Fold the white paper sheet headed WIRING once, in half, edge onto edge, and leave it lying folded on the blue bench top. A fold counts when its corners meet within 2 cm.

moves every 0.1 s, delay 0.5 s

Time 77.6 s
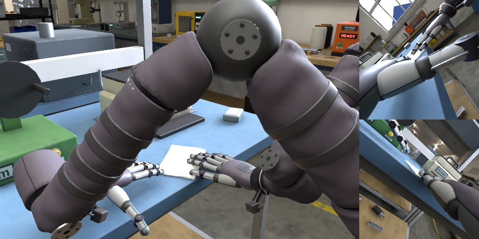C522 R523628415471588537440453565032t561618583i527660610m504671616r482661611l459636596e607518391 L468618388511595530442531425114t638506531i527341610m504329616r482339611l459367600e516517342

R503498499
R503495499m501495505
R503493499
R502491500i499494506
R502488500499499498500i499496504m500499501
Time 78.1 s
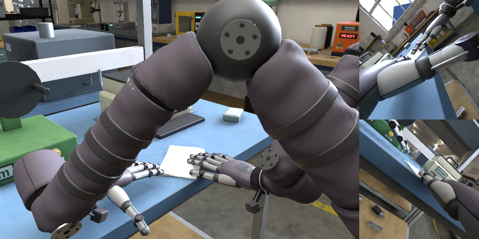C522 R523628415471588537440453565031t561618583i527659610m505671617r482661611l459636596e607518391 L468618388511595530442531425114t638506531i527341610m504329616r482339611l459366600e516517342

R502486501499498499500i499498502m499503497
R502483502500496499500i500502498m499504495
R503482503500495500500i501506494m499504496
R503483504500495500500i501506494
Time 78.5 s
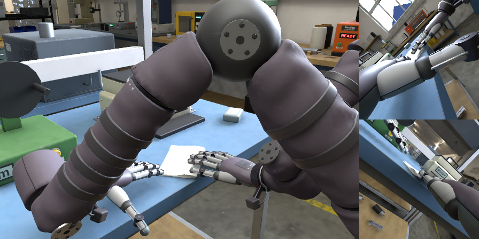C522 R523626414473589536439455565027t561618583i527655614m505667621r482661611l459636596e609517391 L468618388511595530442531425114t638506531i527341610m504329616r482339611l459366600e516517342

R502488503500496500500i501504495
hold
hold
hold
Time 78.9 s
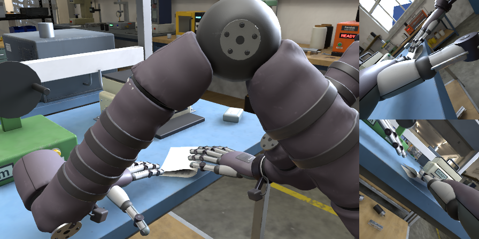C522 R524622415473590535436456564028t561618583i526654616m505669618r482661611l459636596e613514392 L468618388511595530442531425114t638506531i527341610m504329616r482339611l459366600e516517342

hold
hold
hold
L504500498500499500500
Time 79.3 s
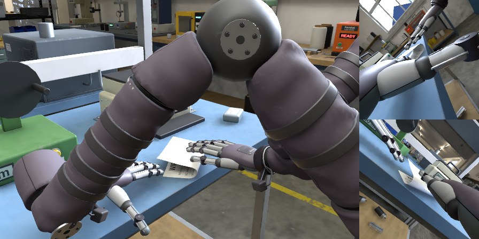C522 R524618416472590534434456561031t561618583i527659610m504671616r482661611l459636596e617512393 L468618388511595530442531425114t638506531i527341610m504329616r482339611l459366600e516517342

L519502489500494500500
L535504479500488500500
L547505474500485500500
L550505477500485500500
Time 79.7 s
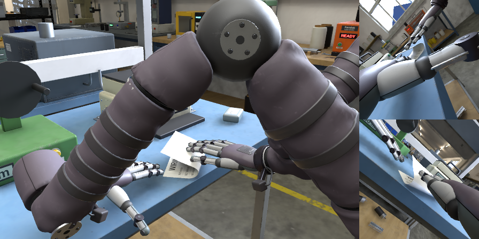C522 R524618416472590534434456561031t561618583i527659610m504671617r482661611l459636596e617512393 L468618388511595530442531425114t638506531i527341610m504329616r482339611l459366600e516517342

L545505485500487500500
R501499500 L538504494500491500500
L529503505500495500500
L521502516
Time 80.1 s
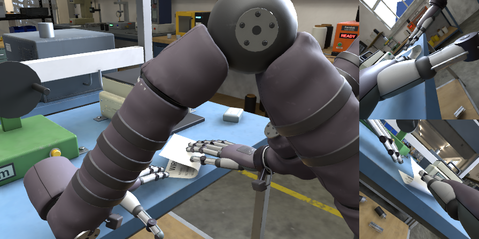C522 R524618416472590534434456561031t561618583i527659610m504671617r482661611l459636596e617512393 L475619384508595531448531420114t638506531i527341610m504329616r482339611l459366600e519514338

L515501525
L511501530
L507502525
L505503518
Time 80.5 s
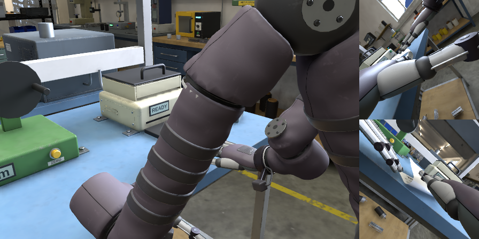C522 R524618416472590534434456561031t561618583i527659610m504671617r482661611l459636596e617512393 L487621380504595532459531414114t638506531i527341610m504329616r482339611l459366600e529507325

L502507509
L502509505
L501508502
L500505501
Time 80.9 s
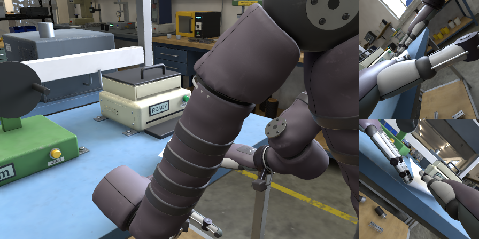C522 R524618416472590534434456561031t561618583i527659610m504671617r482661611l459636596e617512393 L493622388503595532461531413114t638506531i527341610m504329616r482339611l459366599e531506325

R499499500499501499500 L492503504499504501500
R497499501498502498500 L483502509498508501500
R495499502498503497500 L476501514498512501500
R495499502498503496500 L473501516498513501500
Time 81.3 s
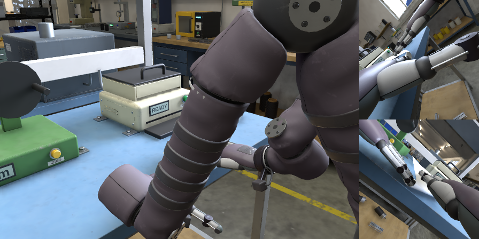C522 R524618416472590534434456561031t561618583i527659610m504671617r482661611l459636596e617512393 L494624392504595532461531413114t638506531i527339609m504328614r482339611l459366599e530506328

R495498502498503496500 L473501517498514501500
R495498501498503496500 L473501518498514501500
R495498501498503496500 L474501519499514501500
R494498501498503496500 L474501520499514501500
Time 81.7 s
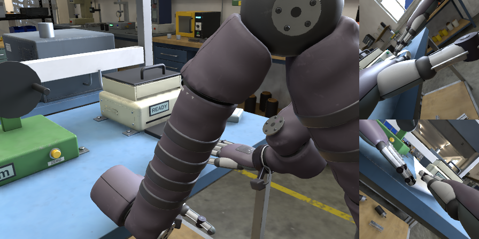C522 R523618416473591533434458562031t561618583i527659610m504671617r482661611l459636596e617512393 L491625394505594533456532416114t638506531i527338607m504327613r482339611l459366599e527508332

R493498501498503496500 L475501520499514501500
R494498500498503496500 L476501519498513501500
L483501514498510501500
hold
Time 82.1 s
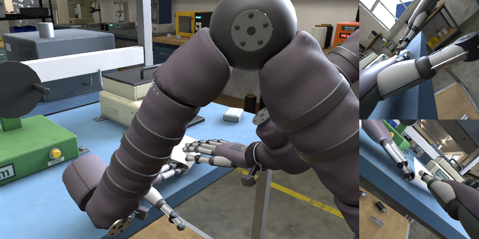C522 R521618417479592532434463566031t561618583i527659610m504671617r482661611l459636596e615513393 L482625399511594531443532424114t638506531i527338607m504327613r482339611l459366599e520514342

R501499500
hold
hold
hold
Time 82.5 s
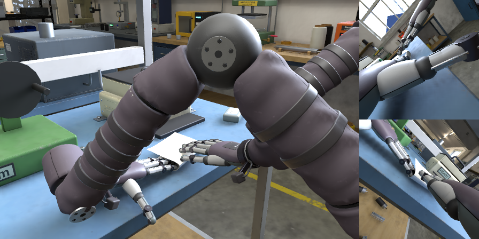C522 R519618417485594530435467569031t561618583i527659610m504671617r482661611l459636596e614514394 L474625406516594530432532434114t638506531i527338607m504327613r482339611l459366599e514523351

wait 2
R503501498
R505503497499500499500
R507504495
R507505495499500499500
